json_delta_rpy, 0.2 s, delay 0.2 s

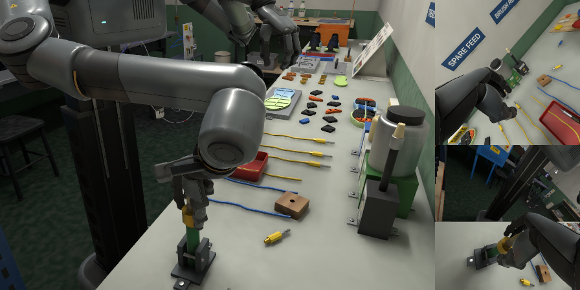R 566 -226 134, 0 -1 -100, -91 42 0, 44, tips 17 17 124, 26 77 124, 6 77 124, -13 40 67. L 470 185 305, 0 0 -100, -100 0 0, 34, tips 17 -22 123, 26 -72 124, 6 -72 124, -13 -40 67. Base. Camera 881 -530 487, -57 68 -46, 76 65 0

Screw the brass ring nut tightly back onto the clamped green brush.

{"right": {"grip": 0.25, "thumb": {"thumb_x": 0.0, "thumb_y": 10.3, "thumb_z": 0.0}, "index": {"index_x": -1.0, "index_y": -10.1, "index_z": 0.0}, "middle": {"middle_x": 0.0, "middle_y": -11.2, "middle_z": 0.0}}, "left": {"grip": 0.36}}
